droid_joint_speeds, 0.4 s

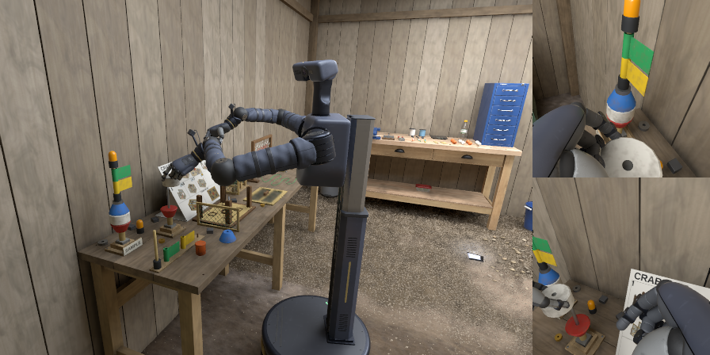R joints 99 65 -90 119 -103 47 -100, 539 -154 1134, 6 64 -77, 100 -9 0, 22, tips 15 21 125, 15 73 126, 6 44 74, -10 40 66, -22 39 60. L joints 75 16 -78 90 22 -97 141, 670 43 1032, 58 -30 -76, -46 -89 0, 48, tips 15 -4 125, 15 -88 125, 6 -45 63, -10 -42 56, -22 -42 51. Torso joints 717. Base. Camera 168 1302 1428, 7 -95 -29, -100 -8 2

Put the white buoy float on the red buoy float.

[0.00, 0.00, 0.00, 0.00, 0.00, 0.00, 0.00, 0.77, 0.000, 0.000, 0.000, 0.000, 0.000, 0.000, 0.000, 0.000, 0.000, 0.000, 0.000, 0.000, 0.000, 0.000, 0.000, 0.02, -0.12, -0.01, -0.26, -0.01, 0.13, -0.07, 0.66, 0.000, 0.000, 0.000, 0.000, 0.000, 0.000, 0.000, 0.000, 0.000, 0.000, 0.000, 0.000, 0.000, 0.000, 0.000, 0.000, 0.000, 0.000, 0.000]
